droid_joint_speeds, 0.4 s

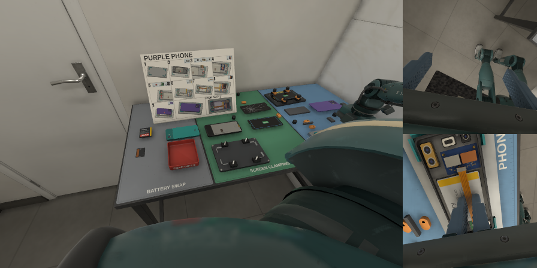R joints 67 103 -97 58 -69 69 -120, 170 -761 32, 0 1 -100, -94 33 1, 9. L joints 106 72 -78 116 -72 112 -132, 356 326 273, 0 0 -100, 0 -100 0, 110. Torso joints 402. Base. Head -32 45. Camera 98 -43 481, 60 -37 -71, -53 -85 0

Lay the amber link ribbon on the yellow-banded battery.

[0.00, 0.00, 0.00, 0.00, 0.00, 0.00, 0.00, 0.78, 0.00, 0.00, 0.00, 0.00, 0.00, 0.00, 0.00, 0.00, 0.000, 0.000, 0.000, 0.000, 0.00, 0.00]
